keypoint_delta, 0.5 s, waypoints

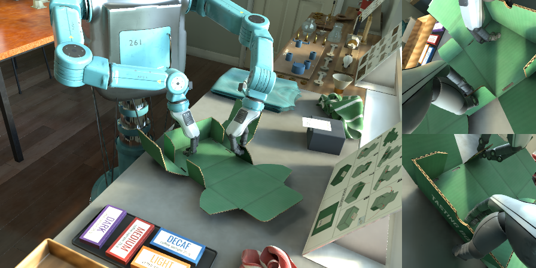R -10 661 929, -26 93 26, 69 36 -63, 50, tips 15 10 124, 21 74 125, 4 78 124. L 172 628 877, 26 96 7, 72 -24 66, 0, tips 15 -38 124, 20 -50 125, 4 -51 124. Base. Camera 688, 4 55 83, 100 -8 0

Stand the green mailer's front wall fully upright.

R496516502488490509500502497t501503500i501517501m500509503 L449513553566464430570463427t503474488i499519491m501507497 B500500500
